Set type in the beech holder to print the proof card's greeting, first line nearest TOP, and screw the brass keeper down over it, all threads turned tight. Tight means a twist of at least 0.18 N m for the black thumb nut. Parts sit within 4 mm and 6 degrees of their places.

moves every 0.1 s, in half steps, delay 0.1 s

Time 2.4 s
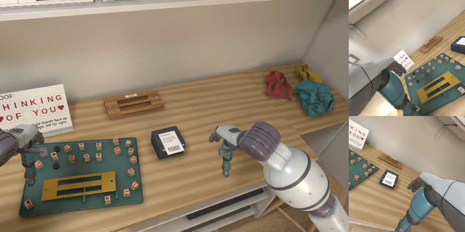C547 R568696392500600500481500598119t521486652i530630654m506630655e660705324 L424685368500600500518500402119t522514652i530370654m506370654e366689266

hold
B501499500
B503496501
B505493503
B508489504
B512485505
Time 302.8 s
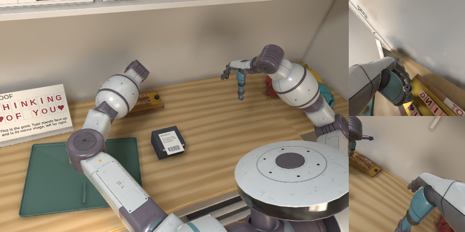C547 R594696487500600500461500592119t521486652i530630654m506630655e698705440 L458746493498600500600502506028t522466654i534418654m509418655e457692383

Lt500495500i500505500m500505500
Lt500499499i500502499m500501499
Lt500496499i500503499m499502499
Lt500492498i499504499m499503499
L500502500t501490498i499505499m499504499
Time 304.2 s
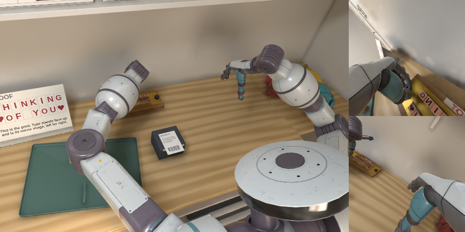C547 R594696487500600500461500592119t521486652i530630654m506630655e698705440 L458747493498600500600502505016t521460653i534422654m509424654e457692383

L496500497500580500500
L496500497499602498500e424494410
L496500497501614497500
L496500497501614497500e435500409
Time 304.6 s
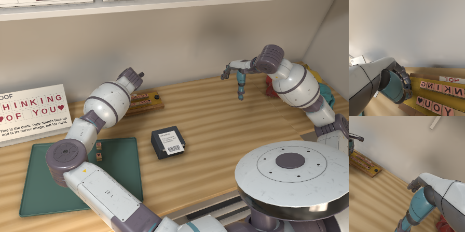C547 R594696487499600500461500592119t521486652i530630654m506630655e698705440 L458746493498600499585502447016t523459653i534422654m509424654e446691371

L496500497504602498500t498491498e451492428
L497500499504590498500
L497500499503582496500
L497500499501578497500
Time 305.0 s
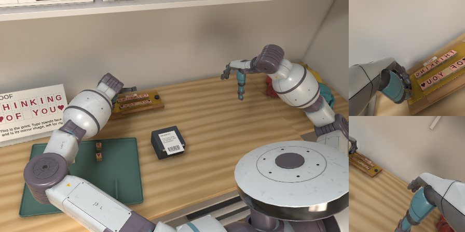C547 R594696487499600500461500592119t521486652i530630654m506630655e698705440 L457746493498600501530501405015t522459653i534422654m509424654e436690356

L498500501501574497500e496514493
L498500501501572497500
L498500501501570497500
L498500501501570497500
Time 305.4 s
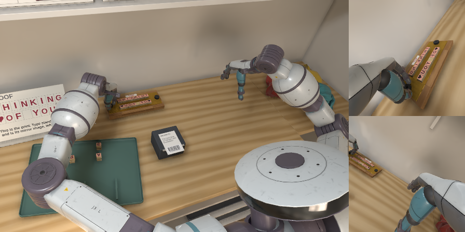C547 R594696487500600500461500592119t521486652i530630654m506630655e698705440 L457746493499600501478501402016t522459653i534422654m509424654e435693354

L498500501501572497500
L499498503499576498500e546544562
L499498503498584501500e569546584
L499502503498588501500t499493498i499504499m500503499
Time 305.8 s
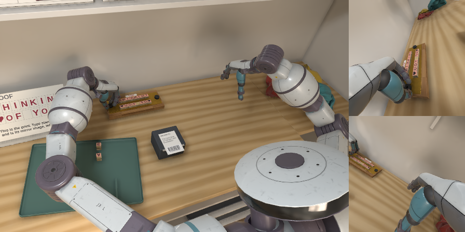C547 R594696487500600500461500592119t521486652i530630654m506630655e698705440 L457746493501600502432502427016t522459653i534423654m509424654e441700363

L501500502498580501500t499497499i500501500m500501500
L501500502496562502500t500501500i500499500m500499500
L500500500496518502500
L502500499496472502500i500499500m500499500
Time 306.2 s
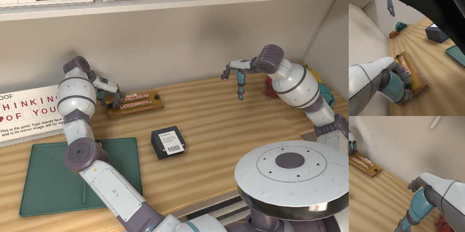C547 R594696487500600500461500592119t521486652i530630654m506630655e698705440 L457746493503600501405503469018t522461654i534422654m509423654e457701382

L498500496499436503500t500499499i500498500m500498500
L500500496501418502500t500501500i500497500m500497500e417522400
L503498496500412500500t501505500i500495500m500495500
L504498498502416499500m500496500
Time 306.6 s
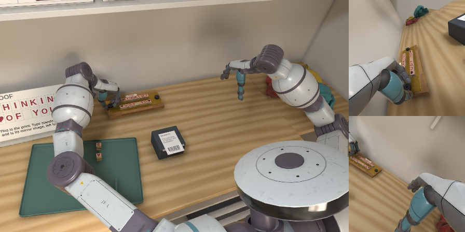C547 R594696487500600500461500592119t521486652i530630654m506630655e698705440 L457747493501600500428500430022t521462653i534419654m509420654e447704370

L502500499504422498500t500504500i500498500m500497500
L500500500504424500500i500501500m500499500
L500500500503424501500m500501500
L502498499503424501500
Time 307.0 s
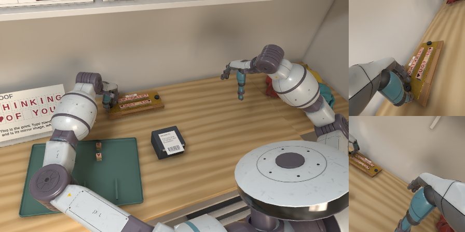C547 R594696487500600500461500592119t521486652i530630654m506630655e698705440 L457747493500600500476500403030t522467654i534417654m509417654e438704357

L504498500503424501500
L505498502503422501500t503498500
L508498503503418501500t506498500
L511498504501410502500t510498500
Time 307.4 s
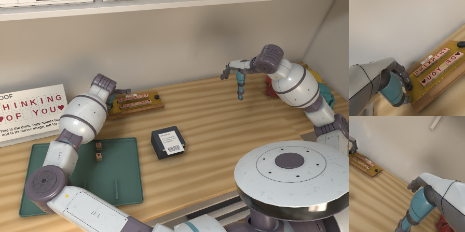C547 R594696487500600500461500592119t521486652i530630654m506630655e698705440 L456747492500600501530501405029t512467653i534417654m509418654e436702354

L514498506501400502500t514499500e539492565
L515498508501392502500t517500501e556490586
L505500506500384504500t506500500e571494599
L501498506498388505500t502501500e583500600
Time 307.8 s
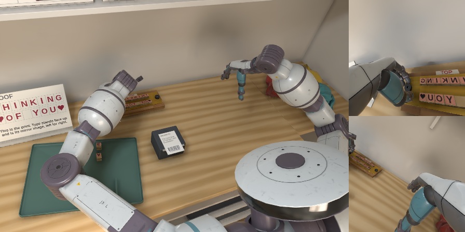C547 R595696487500600500461500592119t521486652i530630654m506630655e698705440 L458747493501600501585500448028t525466653i534418654m509418654e443702365

L500498504498410505500t497501500
L499498503497436504500t496499500i500502500m500502500
L500498500497464504500t496497500i500504500m500505500
L500498500500484504500i500504500
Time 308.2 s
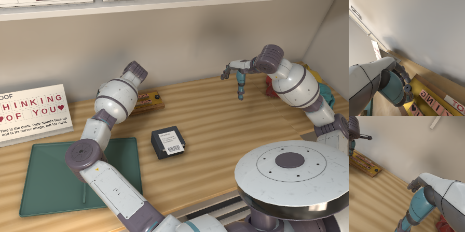C547 R594696487500600500461500592119t521486652i530630654m506630655e698705440 L458747493500600500600500503027t523466653i534419654m509419654e457703381

Lt499497500i500504500m500505500
L498500501t499497500i500504500
L498500501498500501500t499500500i499500500m501500500
Lt500497499i500500499m500501499e501492502
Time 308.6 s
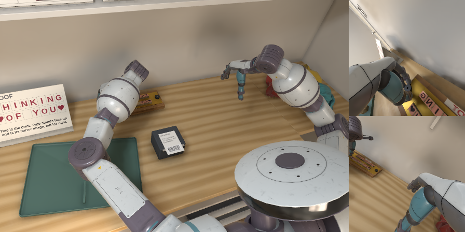C547 R594696487500600500461500592119t521486652i530630654m506630655e698705440 L458746493498600500600502506019t521463653i534424654m509424655e459703383

Lt501493498i500501499m500502498
Lt501492498i500503499m500503498
L500500500500506500500m500503499
L500498500500528500500
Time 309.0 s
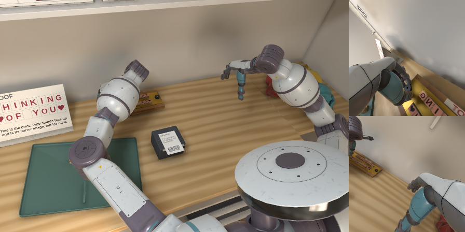C547 R594696487500600500461500592119t521486652i530630654m506630655e698705440 L458747493498600499600502506018t522462653i534424654m509424653e459702384

L500498500502556499500
L499500498502586499500m500504499e429496424
L498500496501606497500i500503500
L498500496501614497500t500493499e426498405
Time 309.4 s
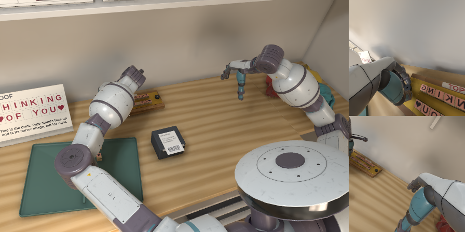C547 R594696487499600500461500592119t521486652i530630654m506630655e698705440 L458746493498600500592502461017t522462653i534424654m509425654e450702375

L498500496501612497500e438494415
L498500496502600499500i499503499e452488430
L496500497503590496500
L497500499502584495500
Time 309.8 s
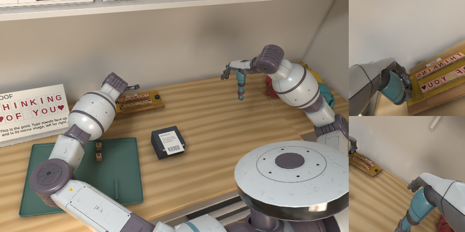C547 R594696487499600500461500592119t521486652i530630654m506630655e698705440 L458746493497600500541501409017t523461653i534424654m509424654e438700358

L497500499503578496500
L497500499501574497500e498508492
L497500499501574497500
L497500499499576498500
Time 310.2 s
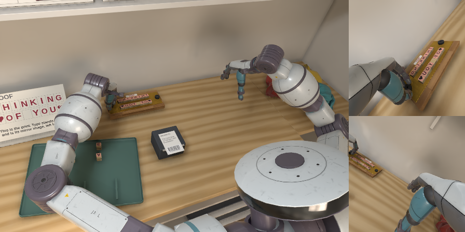C547 R594696487500600500461500592119t521486652i530630654m506630655e698705440 L457746493499600501486501401017t522461653i534423654m509424654e436701354

L497500499499576498500
L497500499499576498500i499505498m500505498
L497500499499582498500t499495498
L496500502497588499500
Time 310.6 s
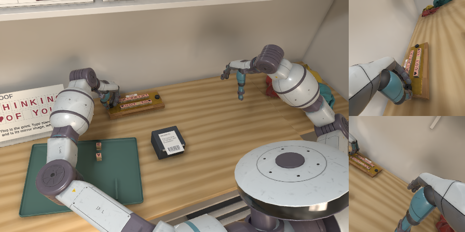C547 R594696487500600500461500592119t521486652i530630654m506630655e698705440 L457746493501600502437502422017t522460653i534423654m509423655e441704361

L496500502497584499500t499498499i500503499m500503499
L498500501498572501500t500500501i500501500m500501500
L499500498498542501500t500501500i500499500m500499500
L499500498496494502500t500501500
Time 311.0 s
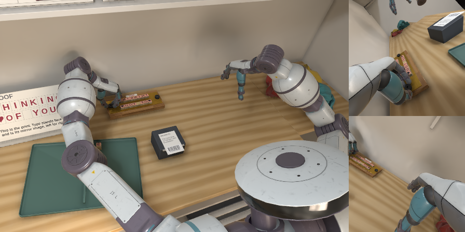C547 R594696487500600500461500592119t521486652i530630654m506630655e698705440 L457746494502600502406503467018t522461653i534422654m509423655e455702380

L498500496496452502500t500501500i500499500m500499500
L498500496498426501500i500499500m500499500e423524407
L500500496502414499500t500504500i500496500m500497500
L503500496502414499500t500503500i499496500m500497499
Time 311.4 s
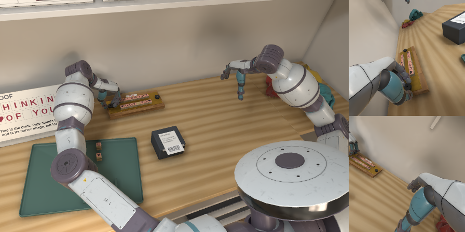C547 R594696487500600500461500592119t521486652i530630654m506630655e698705440 L457746493500600500423500436022t522462653i534420654m509420655e449704372

L504500498504420498500
L503500501504424498500e462490441
L504502500504424498500t500501500i500501500m500499500
L504498500503424501500e484496472
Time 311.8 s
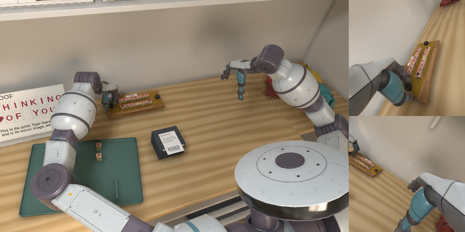C547 R594696487499600500461500592119t521486652i530630654m506630655e698705440 L457747493500600500470500405027t522465653i533417654m509418654e438704357

L504498500503424501500
L505498502503422501500t500501500
L504500503503418501500
L504500503501414502500e518494531
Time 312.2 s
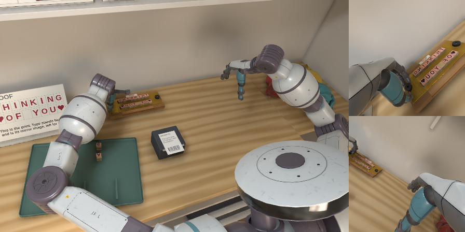C547 R594696487500600500461500592119t521486652i530630654m506630655e698705440 L457746492500600501524501403028t521466653i534418654m509417654e436703354

L504500504501404502500
L506500504501394502500e548494574
L505500506499388503500
L504498504499386503500e577492602
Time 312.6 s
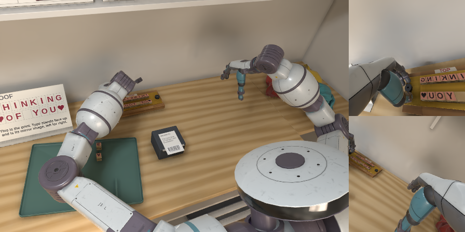C547 R594696487500600500461500592119t521486652i530630654m506630655e698705440 L457746493500600501581501441029t521466653i534418654m509417654e442703364

L504500504497400504500
L504498503498424505500m500501500
L503498501497454504500t500496500i500504500m500504500
L502500499499478503500m500505500
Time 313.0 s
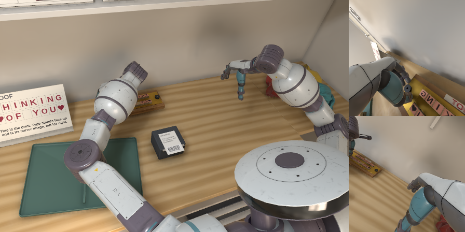C547 R594696487500600500461500592119t521486652i530630654m506630655e698705440 L458746494499600501600501501028t521466653i534418654m509417654e456703381

L500500500i500504500m500505500
Lt500497500i500504500m500505500
L501500502498500501500t500499500i500500499m499500500
Lt501496499i500501499m500500499
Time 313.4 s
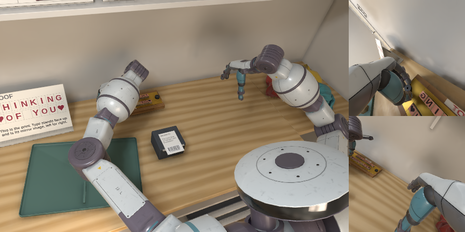C547 R594696487500600500461500592119t521486652i530630654m506630655e698705440 L458746493498600500600502506019t521463653i534423654m509424654e459703383

Lt501493498i499502499m500501498
L499500498500502500500t501493498
L499500498500520500500i500503500m500503500
L500500500500542500500t501494499e462492463
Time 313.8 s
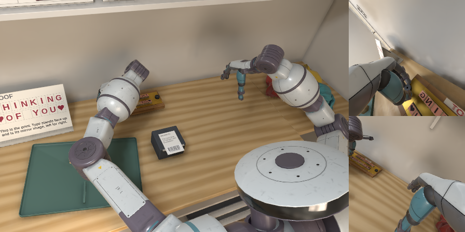C547 R594696487500600500461500592119t521486652i530630654m506630655e698705440 L458746493498600500600502504017t521461652i533423654m509424653e459703384

L497500499500574500500
L497500499502600499500t500493498i499503499
L498502496501612497500t500492498i499503499m500503499e423502402
L498500496501614497500
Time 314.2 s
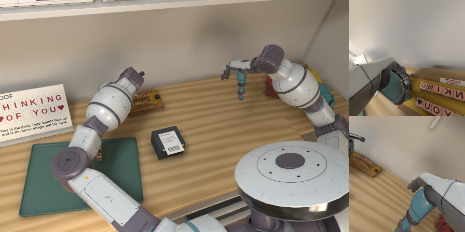C547 R594696487499600500461500592119t521486652i530630654m506630655e698705440 L458746493498600500587502450016t522461653i533424654m509425654e448702372

L496500497501606497500e445488420
L496500497503594496500
L497500499503586496500
L496502500503580496500e486508471
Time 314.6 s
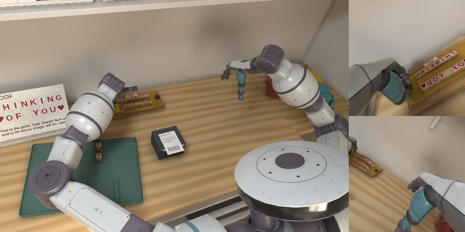C547 R594696487499600500461500592119t521486652i530630654m506630655e698705440 L458746493498600501532501405015t523460652i533424654m509425654e437700357

L496500500501578497500
L497500499501576497500
L498502501500576496500t498494499i500505499
L496502502498576496500
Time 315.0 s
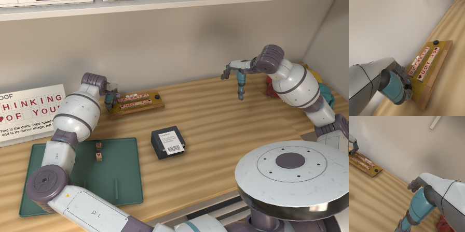C547 R594696487500600500461500592119t521486652i530630654m506630655e698705440 L458746493499600502477501403015t523459652i533423654m509424654e436702355

L496500502499576498500e532506551
L498502501499580498500
L496502502499586498500
L496502502498586501500t499496499i499503499m500503499
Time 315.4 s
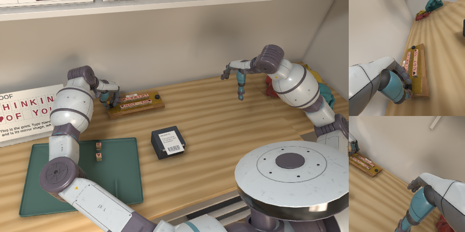C547 R594696487500600500461500592119t521486652i530630654m506630655e698705440 L457746493501600501429502430015t522459653i534424654m509424654e443704364

L499502503498576501500t500499500i500501500m500501500
L498502501498556501500t500501500i500499500m500499500
L500502500498510501500t500501500e514488520
L499502498496464502500t500501500i500499500m500499500
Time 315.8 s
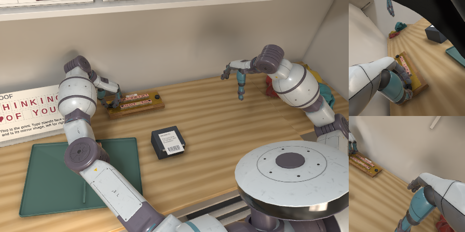C547 R594696487500600500461500592119t521486652i530630654m506630655e698705440 L457746494502600502405503469017t523460653i535422655m509423654e457701382

L498500496498432501500t500501500i500499500m500499500
L500500496500416500500t500503500i500497500m500497500e421520399
L501500497502414499500t500504500i500495500m500496500
L504500498504418498500m500496500
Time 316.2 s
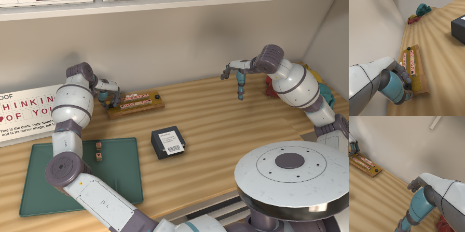C547 R594696487500600500461500592119t521486652i530630654m506630655e698705440 L457746493500600500431500428022t522462653i535420655m509420654e446703369

L503500501504422498500
L503498501504424498500t500502500i499500500m500499500
L504498500504426500500
L504500498503426501500t499501500
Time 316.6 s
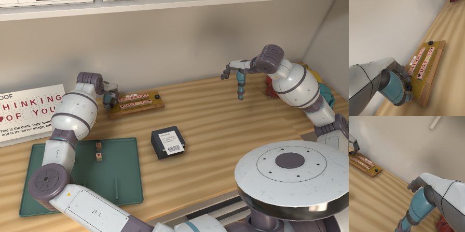C547 R594696487500600500461500592119t521486652i530630654m506630655e698705440 L457746493501600500479500402028t522465653i534417655m509417654e437703356

L504500500503424501500
L504500503503420501500t500501500
L504500503501418502500
L502500504501410502500e527494545
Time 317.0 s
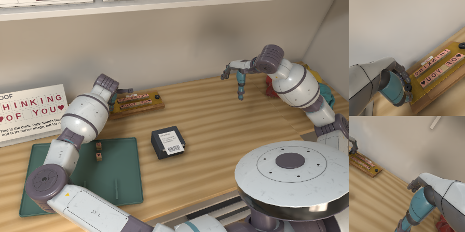C547 R594696487500600500461500592119t521486652i530630654m506630655e698705440 L458746493500600502534501406028t521466653i534417655m509417654e436701355

L504500504501400502500
L503500505499390503500e558492585
L503500505499384503500
L503500505497394504500e579494597
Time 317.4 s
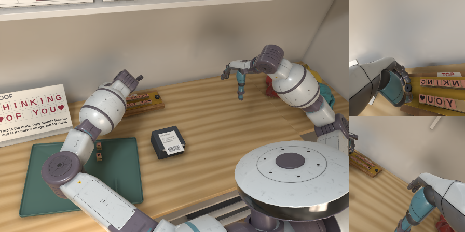C547 R594696487500600500461500592119t521486652i530630654m506630655e698705440 L458746493500600502588501452029t521466653i534417655m509417654e444701366

L504500503497414504500
L503498501497442504500t500498500i500503500m500503500
L502498499497470504500t500496500i500505500m500505500
L500500500497488504500t500496500i500505500m500505500
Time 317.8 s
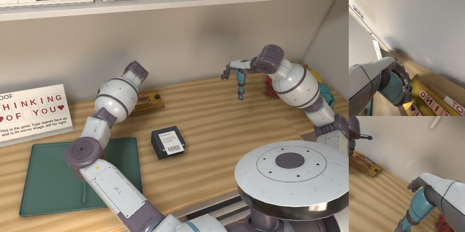C547 R594696487500600500461500592119t521486652i530630654m506630655e698705440 L458746494499600501600501504026t521466653i534419655m509419654e457701382

Lt500496500i500505500m500505500
Lt500501500i500501500m500501500
L500500500500500500500t500497499i500501499m500501499
Lt501494498i499503498m500502498
L500500500500510500500t501492498
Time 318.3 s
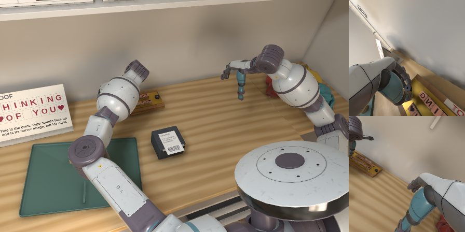C547 R594696487500600500461500592119t521486652i530630654m506630655e698705440 L458746493498600500600502506020t521463653i534423655m509423654e458701384

L500500500500534500500
L500498500500562500500i500504500m500502500e447492446
L499498498500590500500
L496500497501608497500e422496405
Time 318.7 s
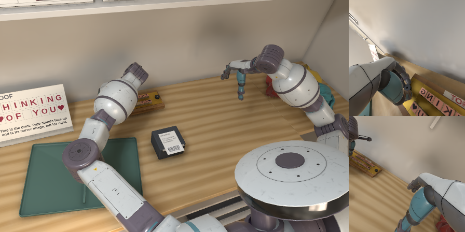C547 R594696487499600500461500592119t521486652i530630654m506630655e698705440 L458747494498600500599502484017t522461652i533424654m509424653e453700378

L496500497501614497500t500493499i499503499m500504499
L496500497501610497500i499503499e440492416
L496502497503598496500t499492498i499504499
L496500497503588496500e468498449
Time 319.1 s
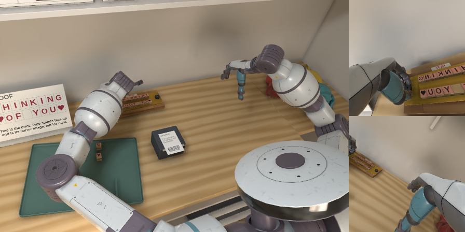C547 R594696487499600500461500592119t521486652i530630654m506630655e698705440 L458746493498600500559501419015t523460653i534424654m509425654e440699361

L497500499503582496500
L497500499501578497500
L496502500501576497500
L496502500501574497500
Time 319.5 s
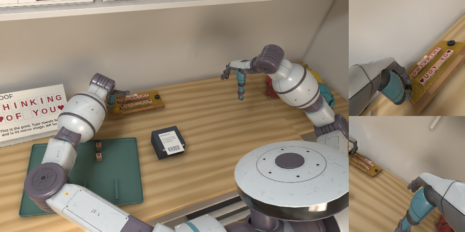C547 R594696487500600500461500592119t521486652i530630654m506630655e698705440 L458746493499600501503501400015t523460653i534424655m509425654e436699354

L496502500501574497500e517516525
L496502500499576498500t498494499
L496502502499578498500
L496502502497582499500
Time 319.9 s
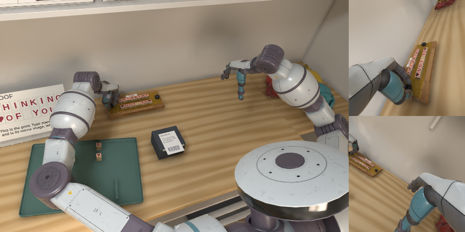C547 R594696487500600500461500592119t521486652i530630654m506630655e698705440 L457746493500600502452502412015t523459653i534424655m509425654e439703359

L496502502497586499500
L496502502497582499500t499498499i500503499m500502499
L498502501497570499500t500501500i500501500m500501500
L500502500496534502500i499500500m500499500
